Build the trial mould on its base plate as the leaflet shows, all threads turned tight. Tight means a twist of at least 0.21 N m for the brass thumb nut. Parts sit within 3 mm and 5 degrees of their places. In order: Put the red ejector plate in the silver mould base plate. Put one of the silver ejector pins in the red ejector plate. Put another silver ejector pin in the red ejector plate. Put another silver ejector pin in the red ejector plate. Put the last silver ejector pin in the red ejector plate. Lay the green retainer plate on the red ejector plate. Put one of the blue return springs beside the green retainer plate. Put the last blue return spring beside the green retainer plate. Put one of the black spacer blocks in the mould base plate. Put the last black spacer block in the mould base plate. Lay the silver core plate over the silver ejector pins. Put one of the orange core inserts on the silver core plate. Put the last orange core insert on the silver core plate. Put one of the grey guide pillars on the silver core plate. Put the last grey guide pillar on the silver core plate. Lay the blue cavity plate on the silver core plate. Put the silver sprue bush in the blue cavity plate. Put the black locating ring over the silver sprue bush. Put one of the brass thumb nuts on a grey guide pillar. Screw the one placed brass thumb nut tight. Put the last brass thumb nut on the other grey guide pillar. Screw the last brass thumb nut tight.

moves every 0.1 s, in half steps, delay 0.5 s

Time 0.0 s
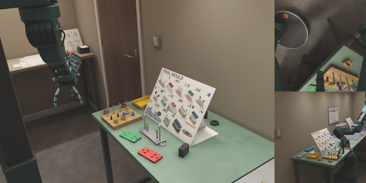C523 R388654593500600500583500556148t500416653i573542653m427542653e409598537

hold
R507500505506498500500t500506500i495497500m505497500
R519498512511496501500t500512500i490494500m510494500
R533498522521492503500t500511500i490494500m510494500
R546498531530488503500t500509500i491495500m509495500
R555496534535486501500t500506500i491495500m509495500
R557494535534486499500t500505500i491495500m509495500
R559492533534484496500t500505500i491495500m509495500
R560490532534484496500t500507500i497498500m503498500
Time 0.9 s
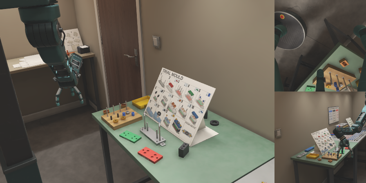C523 R393654596499599512580494559128t500428653i562536653m438536653e411600535

R564488526534482494500t500508500i497498500m503498500
R567484524532480491500t500505500i500500499m500500499
R567482518530480489500t500505500i486492499m514492499
R567482515529480488500t500498500i498499500m502499500
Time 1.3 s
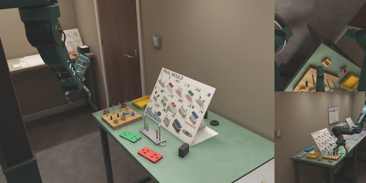C523 R406652605497593537573477564107t500435653i552530653m448530653e416604530

R566482511529480485500t500500499i498499500m502499500
R566482505528480483500t500502499i504503500m496503500
R564480499525478483500t500503500
R564482494522478480500
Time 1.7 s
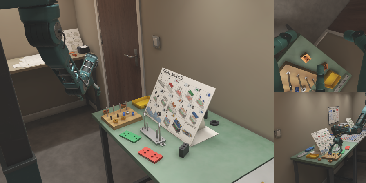C523 R418649609496583555563459566097t500442653i549528652m451528652e422606525

R564482491521478479500
R563482487520478477500
R559484482517476477500
R557486476514476477500
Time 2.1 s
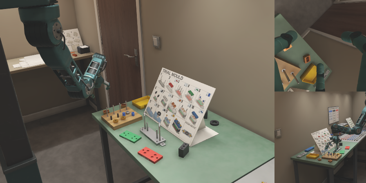C523 R433645611495571570546439565095t500443652i548528652m452528652e426609520

R557488474511478474500
R556488469510478472500
R554490465509478474500
R552494459506476473500
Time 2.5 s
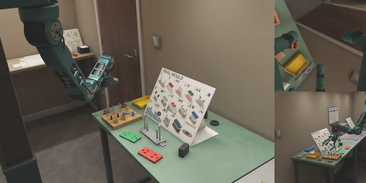C523 R446640608493561579523424561095t500444653i548528652m452528652e430611515

R551494458503476473500
R549496453502478472500
R548500449499478472500
R546500446496478471500
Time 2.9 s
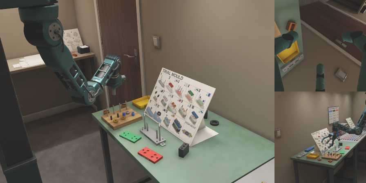C523 R458638601490557582498418557095t500444653i548528652m452528652e432613510

R544502442495478473500
R545504439492476473500
R534502454493482480500
R514502480
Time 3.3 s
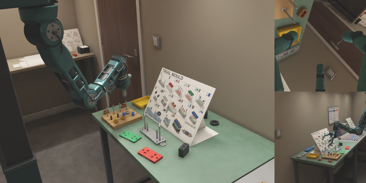C523 R471637589488559580467422553095t500444653i548528652m452528652e434614505

R502502496
hold
hold
hold
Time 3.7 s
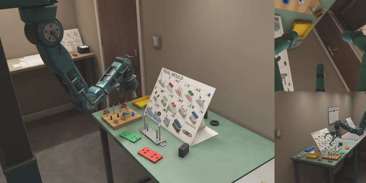C523 R479638578487565575448431550095t500444653i548528652m452528652e435615501

R517502468492490488500
R536506438487480477500
R543508422483478475500
R540508419482478476500
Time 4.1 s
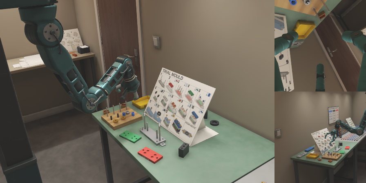C523 R478638578487565575448431550095t500444653i548528652m452528652e435615500

R540506416480478478500
R538508413477480477500
R534508411476480479500
R531506408473480481500
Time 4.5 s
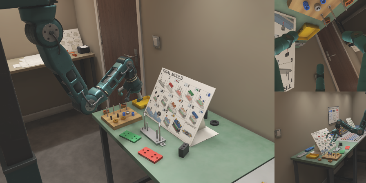C523 R485640565488574566432445549095t500444653i548528652m452528652e435616497

R528504405471480483500
R526504402470482484500
R523502399468482485500
R520500399467482487500
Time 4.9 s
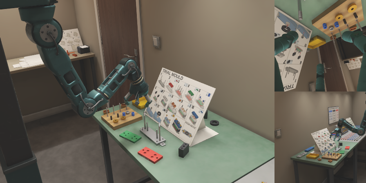C523 R492641548491584553419463545095t500444653i548528652m452528652e435617493

R516498400467484490500
R513498403466486492500
R511504413471488494500
R507514430475490496500
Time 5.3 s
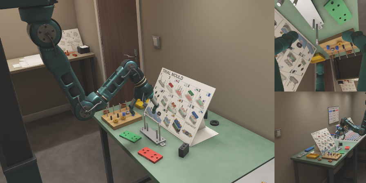C523 R499642523496596529409485538095t500444653i548528652m452528652e434618489

R503528455485494498500
R501540477492496500500
R500548492
R501552499499500499500
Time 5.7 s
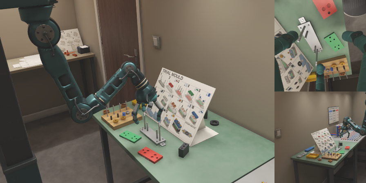C523 R501643502499600506405497530095t500444653i548528652m452528652e432618485

R500554500
R499554501
R499554501
R500554500
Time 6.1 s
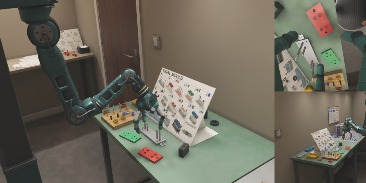C523 R501650497499600500404499528096t500444653i548528652m452528652e428619483

R500552500
R500548500
R500536500
R500522500
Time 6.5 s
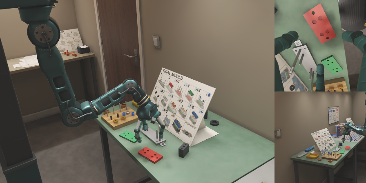C523 R501662497500600500404500528096t500444653i548528652m452528652e424620482

R500510500
hold
hold
R501500499499500499500t500502500i497499500m503499500
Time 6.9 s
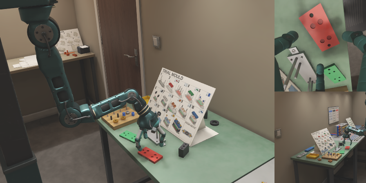C523 R502673497500600500404500528096t500444653i548528652m452528652e422620482

R501500499496500498500t500504500i495497500m505497500
R504500499495500497500t500515498i480489497m519489497
R507500499493500495500t500501500i498499500m502499500
Rt500498500i504502500m496502500
R501500499497500497500i509505501m491505501
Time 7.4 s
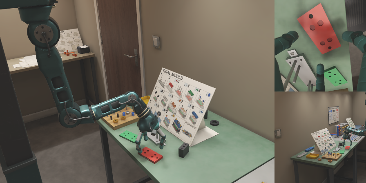C523 R502674497500600500404500528095t500444653i548528652m452528652e422620481

R501500499
hold
hold
hold
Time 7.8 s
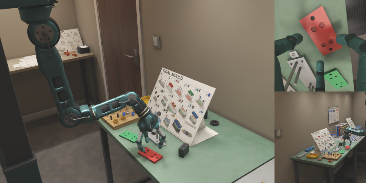C523 R503674497502600496404504528076t500451652i539522652m461522652e422620482

R500508500
R500516500
R500522500
R500524500
R500524500
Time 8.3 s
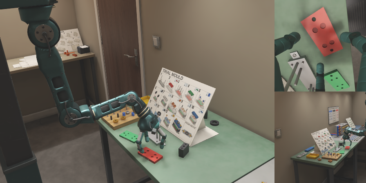C523 R503674497503600495404505528088t500448652i545526652m455526652e422620482

R500520500
R500514500500502500500
R500510500
hold
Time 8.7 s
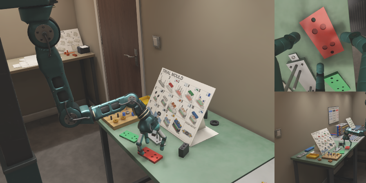C523 R503678497503600495404505528088t500448652i545526652m455526652e422620482

hold
hold
Rt500505500i496497500m504497500
hold
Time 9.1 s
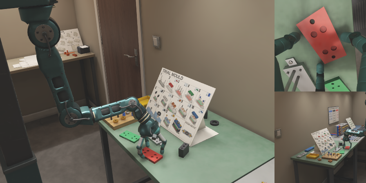C523 R503681497503600495404504528088t500448652i545526652m455526652e422620482

Rt500505500i496497500
Rt500505500i501500500m504498500
Rt500505500m504498501
Rt500505500m504498501
Rt500499500m504498500
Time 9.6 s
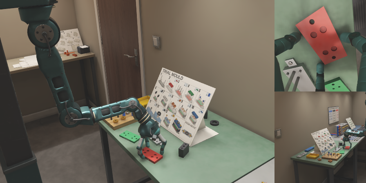C523 R503682497503600495404504528083t500451652i543525652m457525652e422620482

Rt500498500m504498500
Rm504497500
hold
Rm504498500
Rm504498500
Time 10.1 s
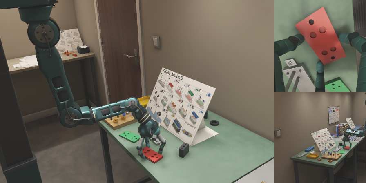C523 R503682497503600495404504528077t500455652i543525652m461523652e422620482

Rt500504500i495497500m504498500
Rt500513497i484491497m515492496
Rt500521494i474485493m524486491
Rt500520494i471483491m526485489
R500498500m522488491
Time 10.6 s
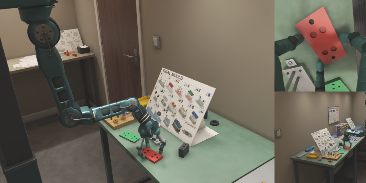C523 R503682497503600495404504529075t500455652i544525652m463521652e422620482

R499494499t500510497
R500488500m516491493
R500480500t500507498
R501478501
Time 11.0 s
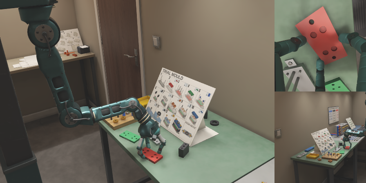C523 R503682497503600495404505528059t500468649i543525652m473516650e422620482

R500482500
R500488500
R500494500
hold
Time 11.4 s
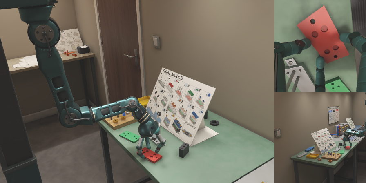C523 R503680496503600495404505529056t500471649i544526652m476514649e422620482

hold
R500480500
R501458501
R500436506
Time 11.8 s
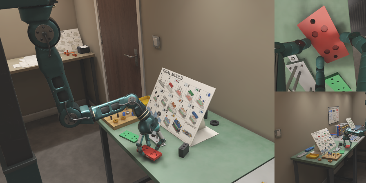C523 R503677497503600495404505529056t500471649i544525652m476514649e422620482

R502422514500502500500
R504424534500506500500
R508434557500510500500
R511446579501514499500
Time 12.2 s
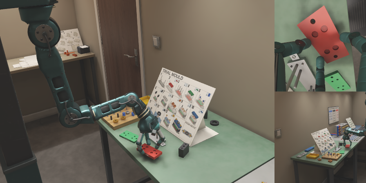C523 R503673497503600495404505529056t500471649i544525652m476514649e422620482

R511452594503518497500
R511458600501518499500
R511460600501518499500
R509474588503516497500
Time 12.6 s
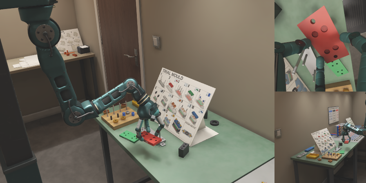C523 R504657504504600495406505533056t500471649i544525652m476514649e428619485

R507492571503512497500
R504520547503508500500
R504546526501506501500
R501564510
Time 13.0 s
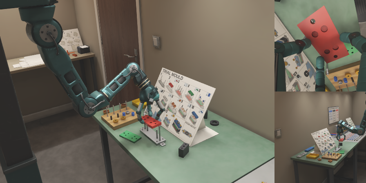C523 R507648525505600496411506545056t500471649i544525652m476514649e439615498

R501568501501500499500
R499554499
R499532499
R500514500
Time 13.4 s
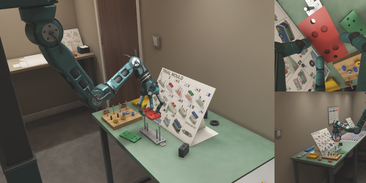C523 R508653536505600497415506552056t500471649i544525652m476514649e442612504

hold
hold
hold
hold
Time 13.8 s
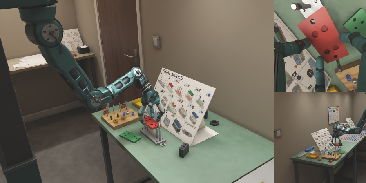C523 R508663536506600498415506552056t500471649i544525652m476514649e441613503

hold
R504500499
R507502499
R506504500
R503506500
R500508500
R500510500
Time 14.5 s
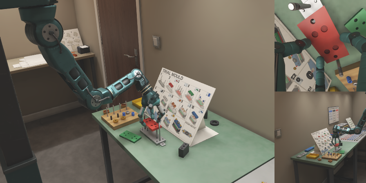C523 R508664536506600498415506552056t500471649i544525652m476514649e441613503

R499512501
R499512501
R499510501
R500510500
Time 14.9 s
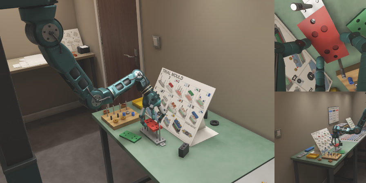C523 R509665536506600498415506552055t500471649i544526652m476514649e441612503

R500510500
R499510501
R499510501
R500510500
